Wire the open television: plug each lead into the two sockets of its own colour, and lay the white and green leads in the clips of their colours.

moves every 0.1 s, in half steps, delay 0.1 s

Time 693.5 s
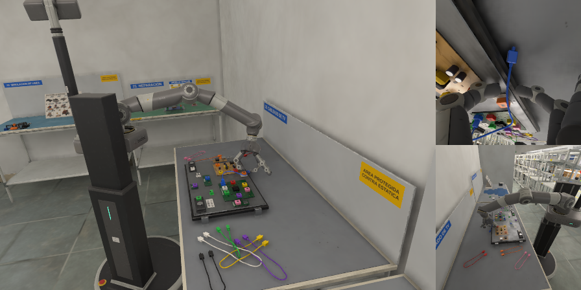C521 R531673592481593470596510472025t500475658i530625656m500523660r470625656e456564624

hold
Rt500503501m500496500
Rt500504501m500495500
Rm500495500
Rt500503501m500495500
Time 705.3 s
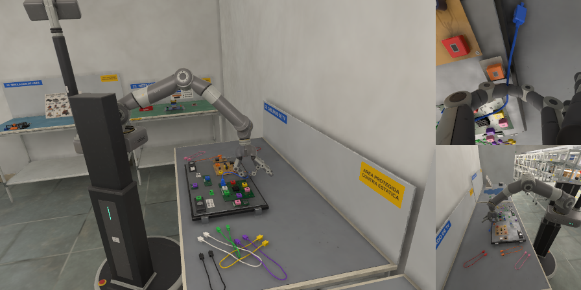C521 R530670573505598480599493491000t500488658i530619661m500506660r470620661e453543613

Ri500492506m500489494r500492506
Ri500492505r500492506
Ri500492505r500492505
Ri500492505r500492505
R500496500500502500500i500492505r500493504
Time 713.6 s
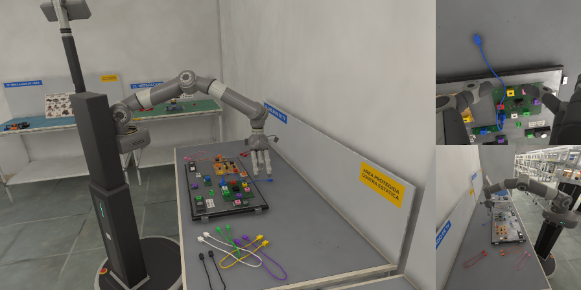C521 R542649555500600493503493400055t500460663i530625657m500538665r470625657e460545603

R509498561500490500500 B500500476
R507500562500490500500 B500500476
R506500561500490500500 B500500477
R507498560500490500500 B500500477
R507500560500492500500 B500500477
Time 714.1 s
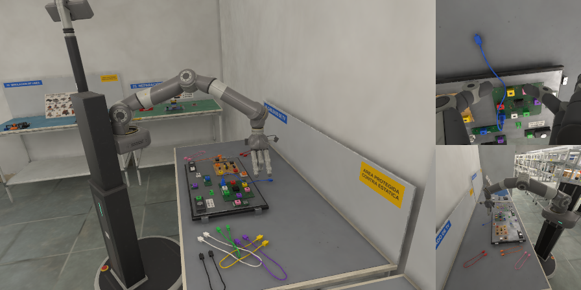C521 R542649556500600492503492400055t500460663i530625657m500538665r470625657e460544602

R508500557500492500500 B500500478
R508500557502490499500 B500500479
R506500558501490502500 B500500479
R507500555501492502500 B500500480
R508500554500492500500 B500500481
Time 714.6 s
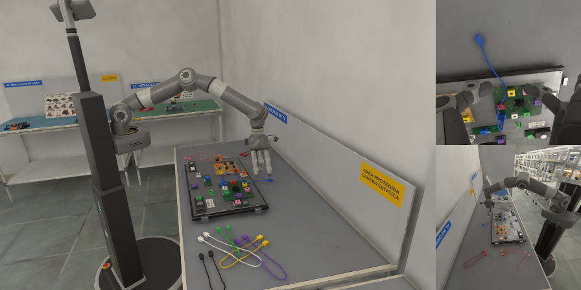C521 R542649556500600493504493400055t500460663i530625657m500538665r470625657e460542602

R506500551500492500500 B500500482
R506498551500492500500 B500500482
R507498545500494500500 B500500483
R505500544500494500500 B500500484
R505500544500494500500 B500500485
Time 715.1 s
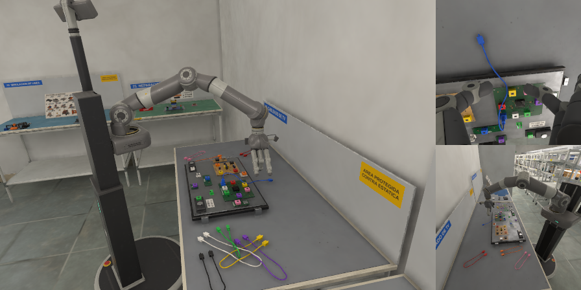C521 R542649557500600493504493400055t500460663i530625657m500538665r470625657e460541602

R504500542500494500500 B500500486
R505500539500494500500 B500500487
R504500535500494500500 B500500489
R504500532500494500500 B500500490
R503500530500494500500 B500500491
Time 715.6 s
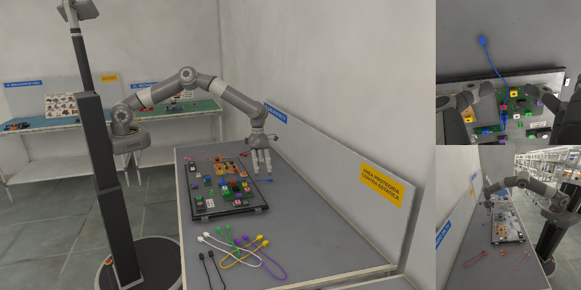C521 R543649559500600493505493400055t500460663i530625657m500538665r470625657e460540602

R503500528 B500500491
R503500523500498500500 B500500493
R502500519500496500500 B500500494
R502500519 B500500496
R502500516500498500500 B500500497
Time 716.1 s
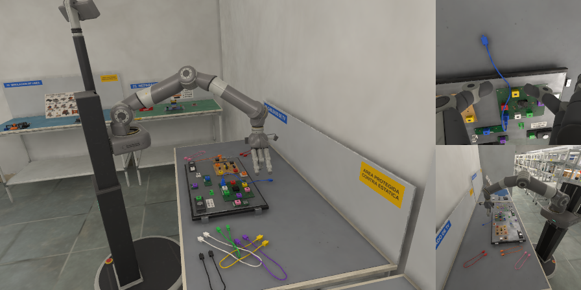C521 R543649560500600492506492400055t500460663i530625657m500538665r470625657e460540603

R502500513
R502498509500498500500
R500498507
hold
R500500503
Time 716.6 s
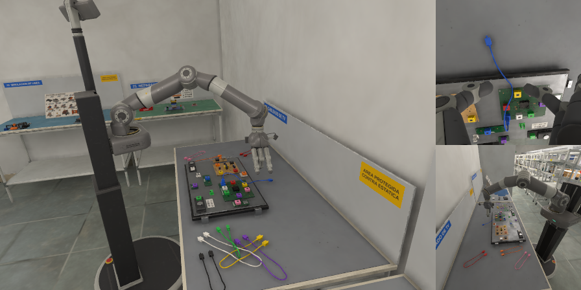C521 R543649562500600492507492401055t500460663i530625657m500538665r470625657e460540604

hold
hold
R502504503500498500500m500499499
R519524516500490500500t500509495m500491495
R540548530502480499500t500512495m500488495
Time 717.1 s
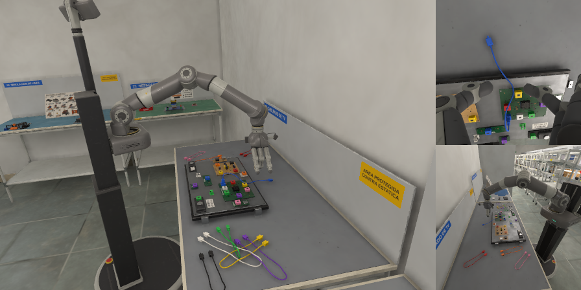C521 R543649563501600493507492401055t500460663i530625657m500538665r470625657e460540604

R553568540502474499500m500489496
R557576545500472497500m500493498
R550570540502476499500m500495499
R539560531501480502500t500502500
R523544517502488499500t500504500m500499499r500499501
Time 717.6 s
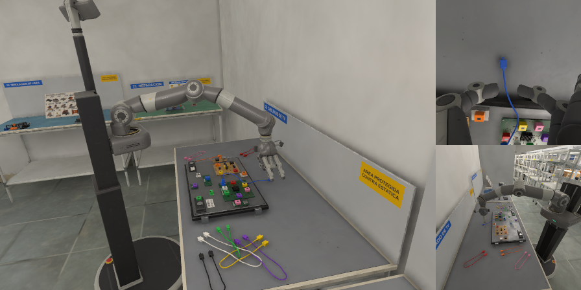C521 R556666573502600494529493405030t500472657i530625657m500525660r470625657e467560601

R512526509502496499500t500506499i500497502m500497498r500496503
R504508502t500499500i500499500m500499500r500499500
Rt500501499i500497502m500495499r500497502
Rt500499501i500502498m500500501r500502498
Rt500503499i500498502m500496499r500499501
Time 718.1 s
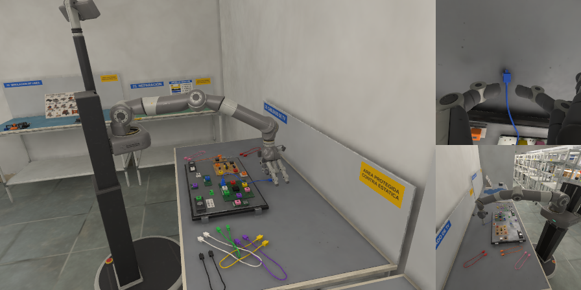C521 R560673576501600494535494406025t500474657i530622658m500522659r470622658e468569599

Rt500500501i500502498m500502501r500502499
Ri500502499m500502501r500502499
R501506502500498500500
R501514502499496498500
R498524501
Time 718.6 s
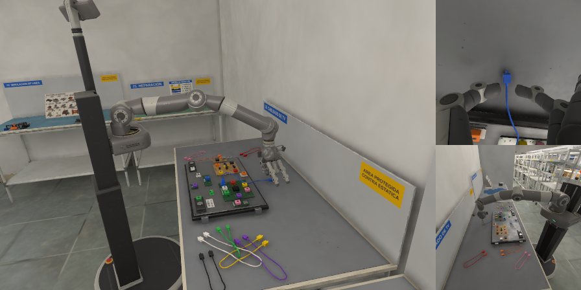C521 R560674576502600494536494407024t500475658i530625656m500522660r470625657e468569599

R498528501500498500500
R500526500
R500522500
R500516500
hold
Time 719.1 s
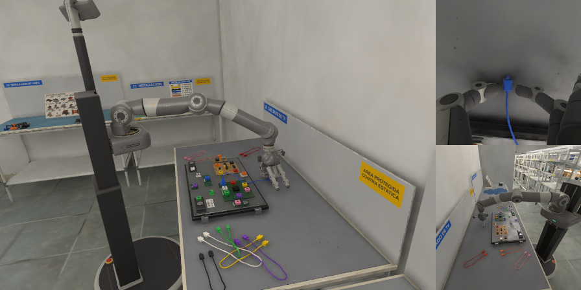C521 R560681576502600494537494407024t500475658i530625657m500522660r470625657e469574598

hold
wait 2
Rt500506500m500495500
hold
hold
Rt500504500m500495500
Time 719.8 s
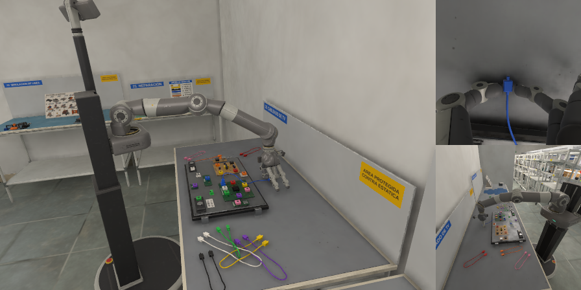C521 R560681576502600494537494407018t500478658i530625657m500519660r470625657e469574598

Rt500503500m500495500
Rt500499499m500499499
Rt500501498i500498502m500496497r500498502
Rt500503496i500493506m500493495r500493506
Rt500505497i500491508m500492496r500491508
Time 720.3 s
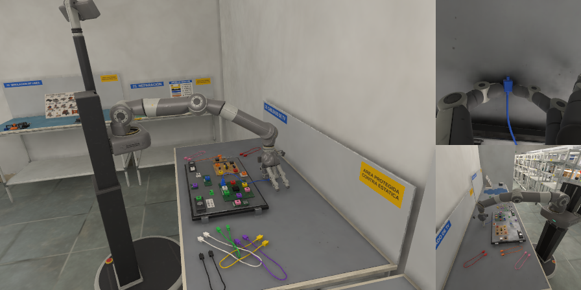C521 R560681576502600494537494407014t500480658i530625657m500517660r470624657e469574598

Rt500506497i500491507m500492497r500491507
Rt500505498i500492506r500492506
Ri500492505r500493505
Rt500505498i500497502m500492497r500497502
R500492500t500506498
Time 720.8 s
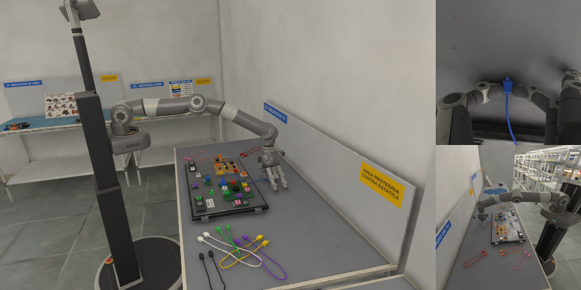C521 R560681576502600494537494407011t500481657i530607671m500515659r470608670e469574598

R500482500
R496462501500502500500
R491442502500506500500
R488418501500510497500i500502498r500502499
R480400500498514491500
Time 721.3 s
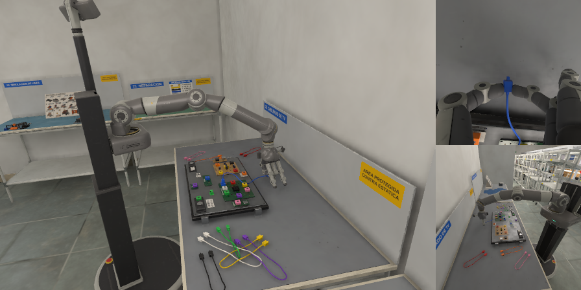C521 R559673576503600494535494406011t500481657i530605672m500515659r470606672e468567600

R473394501497522492500
R466400501497530500500
R467424500499540506500
R467452500499552508500
R464478499496562508500
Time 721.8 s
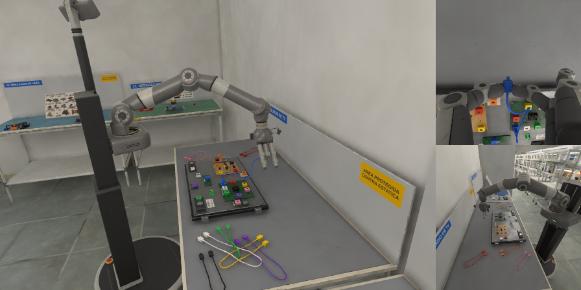C521 R552647576505600492510492401011t500481657i530602674m500515659r470607671e460542609

R463492501495568506500
R461500502495572506500
R463502501495572504500
R462506499495570504500
R463510501496568505500
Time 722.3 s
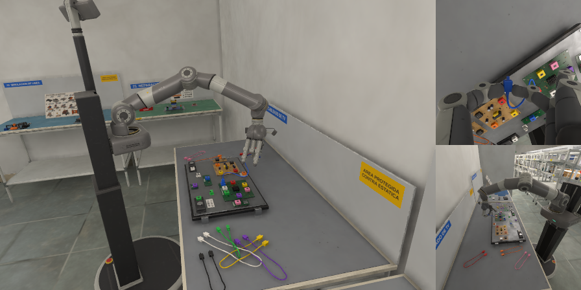C521 R541644576494599489448488416011t500481657i530602674m500515659r470607671e458542617

R464528499496560505500e503528523
R467554500498548504500
R470572500498534504500
R479576499498522501500
R486564498500512500500
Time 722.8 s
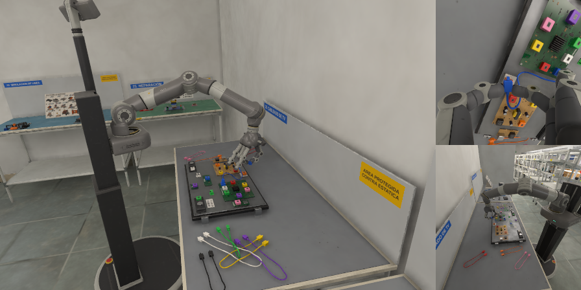C521 R531655576485599492413483453011t500481657i530602674m500515659r470608671e459550622

R493542500500504500500
R497522500
R500508500500500500500
R500500500
hold
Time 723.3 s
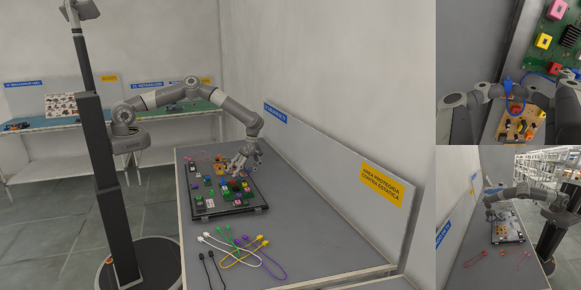C521 R529665576484599493411483458011t500481657i530601674m500515659r470608671e461555622

hold
R500514503492498499500
R500528503483498498500
R499528506479496499500
R498518504475494497500
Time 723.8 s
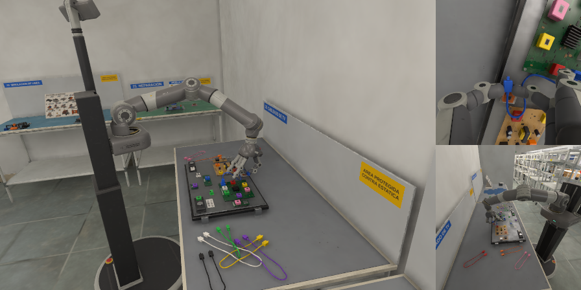C521 R529669576485598485411480459011t500481657i530601674m500515659r470608671e460558626

R498510501466492491500
R498508501459490486500
R497506502457490483500
R498504501458490481500
R498502501466490485500
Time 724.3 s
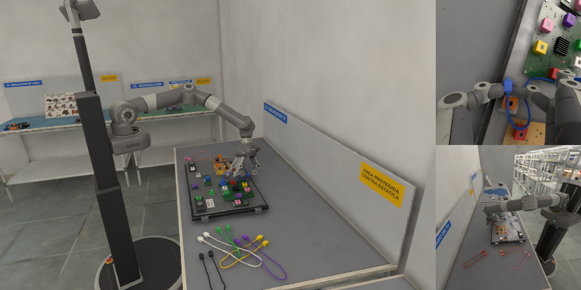C521 R530671576498588452412476459011t500481657i530601674m500515659r470608671e452567646

R498502501474492489500
R500502500485496494500
hold
hold
hold
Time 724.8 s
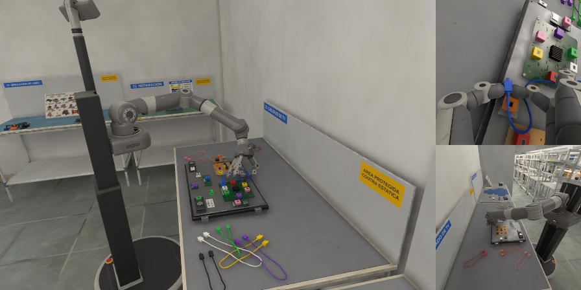C521 R530671576507579439412476459011t500481657i530601674m500515659r470608671e444576657

hold
hold
R500502500496500498500
R500502500491498494500
R498502501488496494500
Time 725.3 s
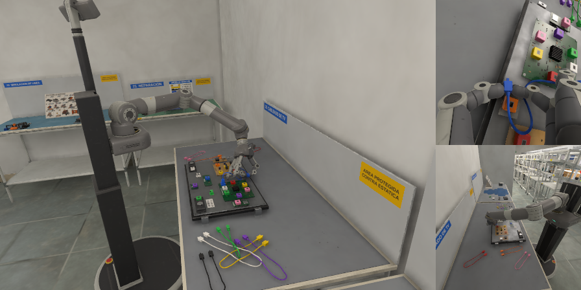C521 R530671576508578438412476459011t500481657i530601674m500515659r470608671e443577657

R500502500489496496500
R500502500
hold
hold
hold
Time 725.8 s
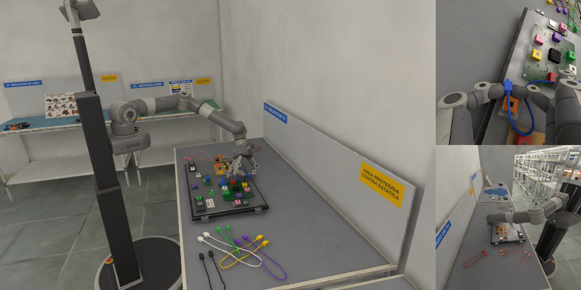C521 R530671576511574434412476459011t500481657i530601674m500515659r470608671e440581661

R500486497
R502468496t500510494i500509494m500483490r500503498
R502442496500496500500t500518489m500472481
R500420497503494500500t500522486i500508495m500467476
R496402495507490502500i500505497r500499500
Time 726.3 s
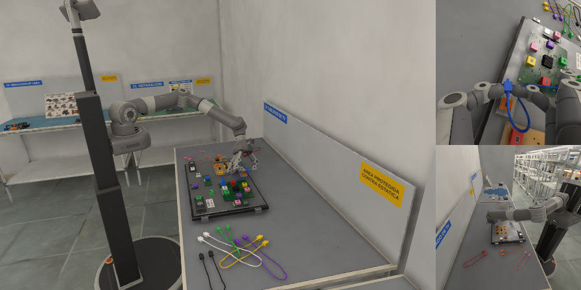C521 R530662575512574434413476457010t500482657i530605672m500514659r470610669e440576661

R492396496508484504500t500522486m500467477
R485412496510474507500i500501499r500499501
R478434497514466512500m500467476r500495503e476384478
R471460495516460515500
R468482494516458515500i500497501r500497502e486388445
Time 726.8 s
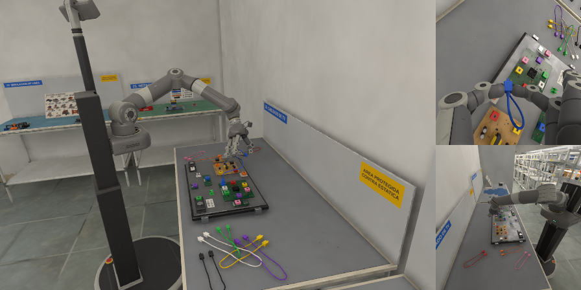C521 R526639575521582447428476435009t500482657i530607670m500515659r470606671e434547659

R464494495518456517500i500496502r500497501e490398434
R461498495519452521500i500495503r500498501e495398414
R461498495517446522500i500494503e497400394
R460496493515442524500r500497502
R458496497515440526500
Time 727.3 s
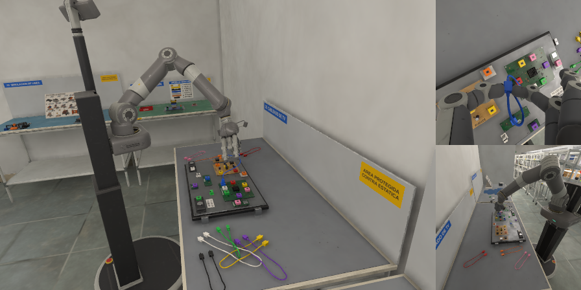C521 R516638574524593472471479407009t500482657i530601674m500515659r470602673e432517638

R458496497509436528500i500496502r500498501
R456498495505436529500
R455500497502436529500
R456500498497436530500
R456500498492436529500
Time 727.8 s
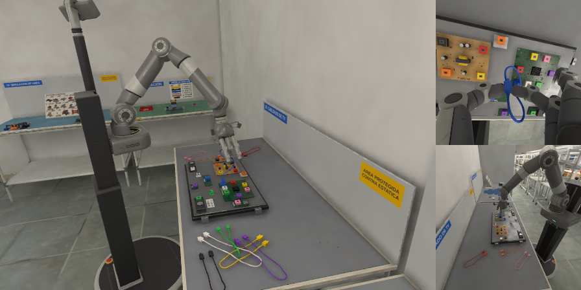C521 R503638573510599488536485408009t500482657i530596676m500515659r470600675e430504616

R457500500486436528500
R456500501483438528500
R457500503481436524500
R456502501477436523500
R454502502475436524500
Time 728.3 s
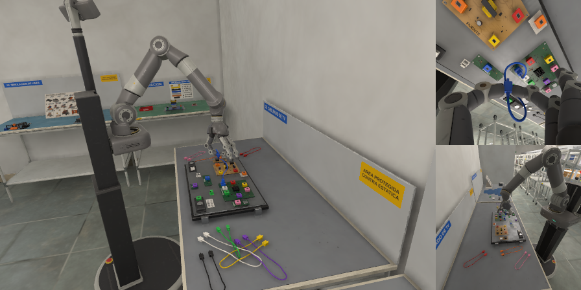C521 R491638573497597474586489450009t500482657i530596676m500515659r470600675e427503616

R452502503473434523500
R456506501471436522500
R458520501474442515500
R466540501478448507500
R474562502485462494500t500522485i500499500m500466475r500499500
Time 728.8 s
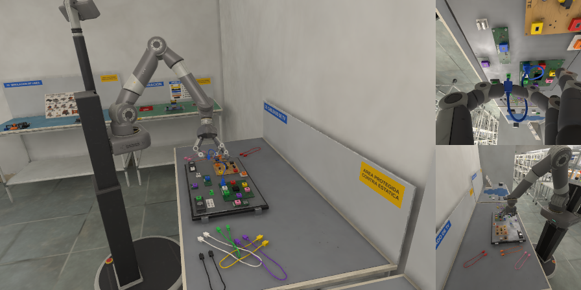C521 R479641573503587451600501509009t500482657i530596676m500515659r470600675e420503628

R483578500491474484500
R490574500495486486500
R496562501498494494500i500499500r500497501
R499542498
R500524497r500496501
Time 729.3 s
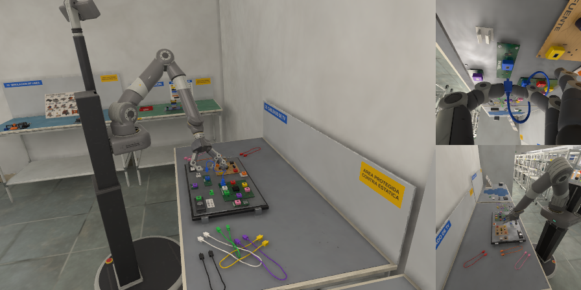C521 R476659573519582447596495527009t500482657i530594676m500515659r470597675e423519649

hold
hold
R500500500
hold
Ri500508496r500508497
Ri500519489r500518490
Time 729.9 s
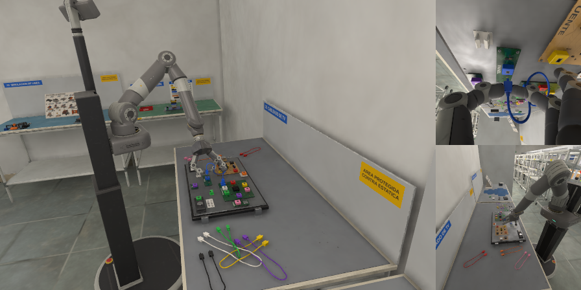C521 R476661573519583447596495527009t500482657i530594676m500515659r470594676e425522650

Ri500521487r500521487
Ri500520486r500521486
Ri500514490r500515489
Rr500510492
Ri500505496r500506495
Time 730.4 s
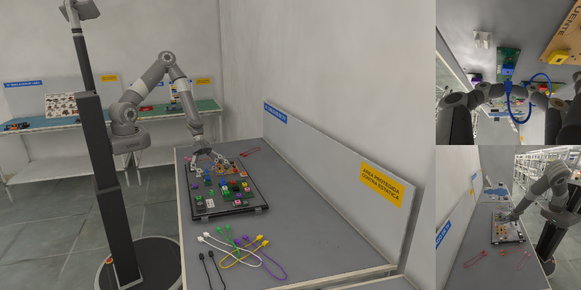C521 R476661573519583447596495527009t500482657i530621660m500515659r470621660e425522650

Ri500504496
hold
hold
hold
hold
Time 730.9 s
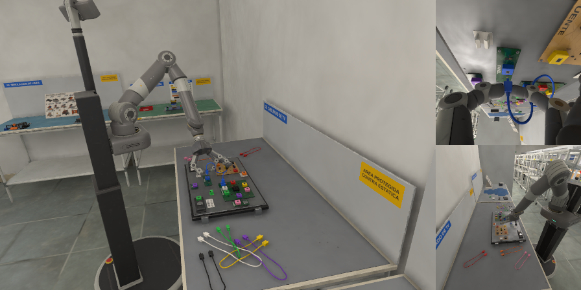C521 R476661573519583447596495527009t500482657i530625656m500515659r470626656e425522650

R498510501504504502500
R500520503505508504500
R503518500504506502500
R500510500
R499506498
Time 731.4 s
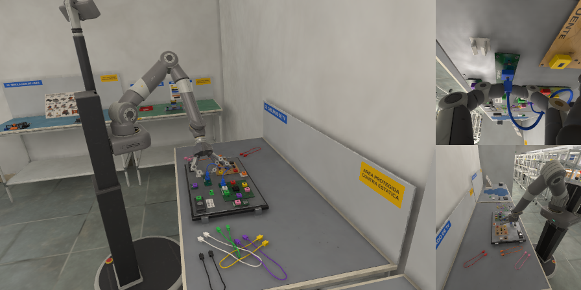C521 R476664573516584448597496523009t500482657i530625656m500515659r470626656e429522647

R500504497
R500506497
R499506498
R500508497
R500510497
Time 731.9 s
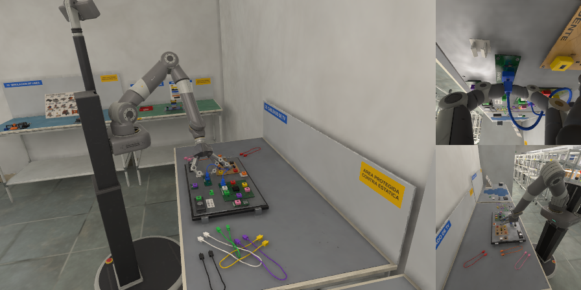C521 R476665573516584449597495523009t500482657i530625656m500515659r470626656e429523647

hold
hold
R500518497
R501526494
R501522494
hold
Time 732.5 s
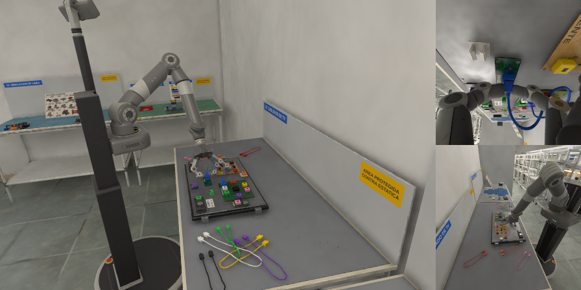C521 R476667573516584449597495523010t500482656i530625656m500515658r470626656e431525647

hold
R500510497
R500506497
R499502498
R499498498
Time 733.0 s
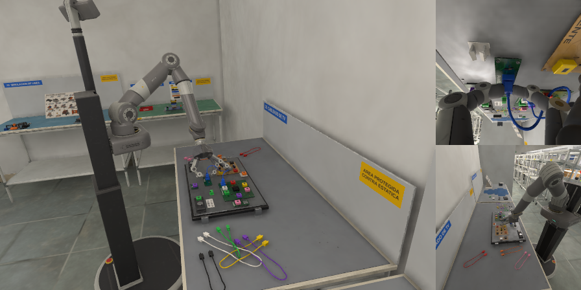C521 R476667573516585449597495523010t500482657i530625656m500515659r470626656e431525647

R499498498
hold
hold
Rt500491502i500499502m500506501r500499501
Rt500490502m500511501
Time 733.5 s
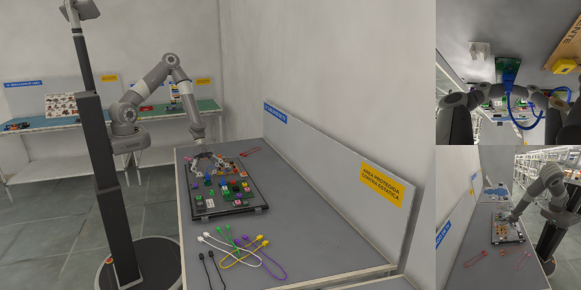C521 R476667573516584449597495523009t500482657i530625656m500515659r470626656e430525647

Rt500489502i500499501m500513501
Rt500493501m500512501
Rt500499500m500502501
Rm500497500
hold
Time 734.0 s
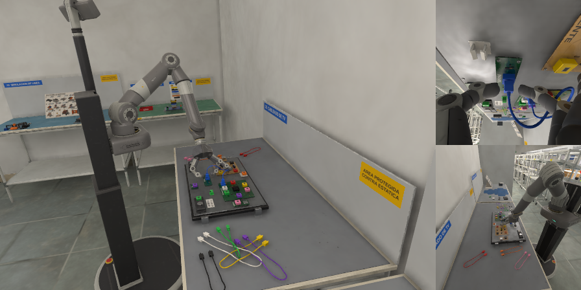C521 R475667572516584449597495523031t500473658i530624657m500527660r470625656e430525648

Rt500502500
hold
hold
R497488510
R496474521
R492458526
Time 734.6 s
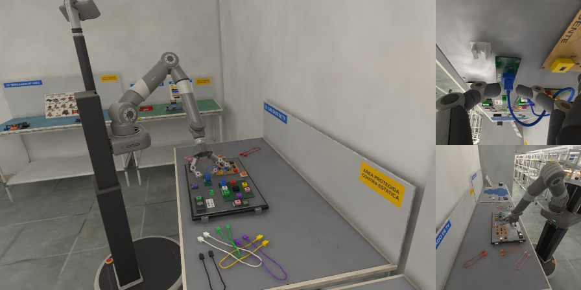C521 R475665574516584449597495523025t500475658i530624657m500523660r470625656e429524648

R493442528
R497422525499498506500
R499406518498496511500
R502394513498494514500
R510392513499490516500
